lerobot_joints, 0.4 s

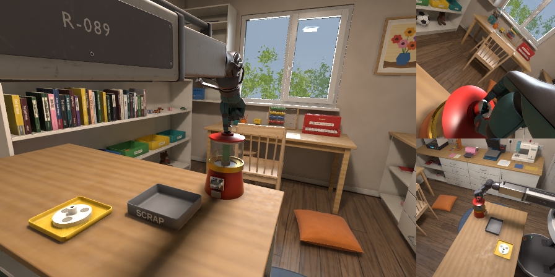R joints 8 92 177 3 -55 -7, 810 -84 243, -1 -2 -100, 100 -4 0, 8, tips 15 28 120, 15 70 123, 7 33 70, -8 29 64, -17 31 56. Torso joints 701. Base. Camera 82 -237 380, 93 28 -24, 30 -95 4
{"j1.pos": 8.1, "j2.pos": 92.0, "j3.pos": 176.9, "j4.pos": 3.3, "j5.pos": -55.4, "j6.pos": -7.3, "grip.pos": 9, "thumb_x.pos": 15.3, "thumb_y.pos": 27.8, "thumb_z.pos": 120.5, "index_x.pos": 15.1, "index_y.pos": 69.6, "index_z.pos": 122.8, "middle_x.pos": 6.7, "middle_y.pos": 32.7, "middle_z.pos": 70.0, "ring_x.pos": -7.7, "ring_y.pos": 28.9, "ring_z.pos": 63.8, "little_x.pos": -17.3, "little_y.pos": 30.9, "little_z.pos": 56.4, "t1.pos": 700.7, "forward.pos": 0.0, "left.pos": 0.0, "turn_left.pos": 0.0}

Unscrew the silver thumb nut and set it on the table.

{"j1.pos": 14.3, "j2.pos": 91.8, "j3.pos": 239.7, "j4.pos": 33.3, "j5.pos": -75.3, "j6.pos": -67.1, "grip.pos": 0, "thumb_x.pos": 15.1, "thumb_y.pos": 35.8, "thumb_z.pos": 118.4, "index_x.pos": 17.4, "index_y.pos": 53.8, "index_z.pos": 119.7, "middle_x.pos": 6.6, "middle_y.pos": 32.3, "middle_z.pos": 70.3, "ring_x.pos": -7.9, "ring_y.pos": 29.1, "ring_z.pos": 62.9, "little_x.pos": -16.6, "little_y.pos": 30.6, "little_z.pos": 57.6, "t1.pos": 700.6, "forward.pos": 0.0, "left.pos": -0.1, "turn_left.pos": 0.0}
